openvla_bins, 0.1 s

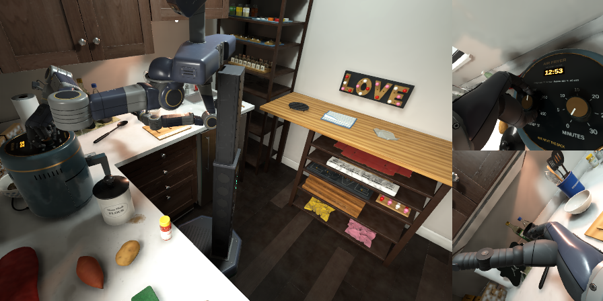R -586 -235 1323, -100 -4 -5, -1 -57 82, 96, tips 104 -19 73, 21 106 124, 4 106 125, -12 107 122, -28 104 102. L -663 -36 865, -5 83 56, 38 -51 78, 30, tips 15 -24 124, 24 -69 125, 6 -69 125, -10 -40 59, -21 -40 53. Base. Camera 818, 5 -83 -56

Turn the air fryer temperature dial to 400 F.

128 128 128 128 128 128 255 128 128 128 128 128 128 128 128 128 128 128 128 128 128 128 128 128 128 128 130 129 41 128 128 128 128 129 128 128 128 128 128 128 128 128 128 128 128 128 128
